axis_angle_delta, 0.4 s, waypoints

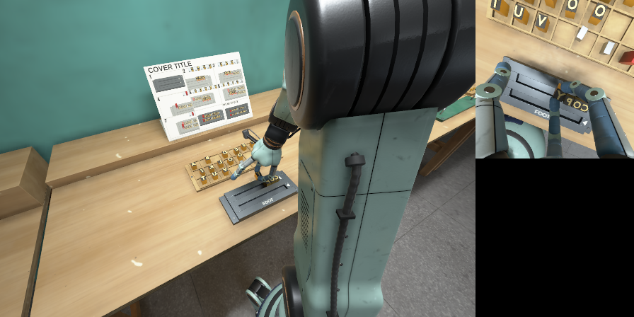R 260 -248 74, 23 8 -97, -51 -84 -19, 64, tips 0 -82 147, 16 11 147, -16 9 147. Base. Camera 27 146 577, 45 -57 -69, -78 -62 0

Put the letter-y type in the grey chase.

position: -2.3 0.2 -0.7; rotation: -0.70 -0.56 0.45 1.1; gripper: 4.9; thumb: 0.0 0.0 0.0; index: -1.0 -0.2 -0.4; middle: 1.0 0.0 -0.4
